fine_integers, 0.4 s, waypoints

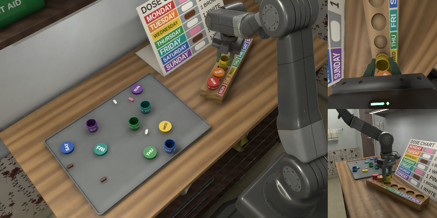R 559 -239 922, 0 0 -100, -94 -34 0, 37. Base. Camera 45 540 1856, 44 -39 -81, -68 -74 -2
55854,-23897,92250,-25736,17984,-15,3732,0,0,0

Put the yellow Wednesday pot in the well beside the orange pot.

55838,-23881,91359,-25742,17982,-30,2747,-2,-12,-2
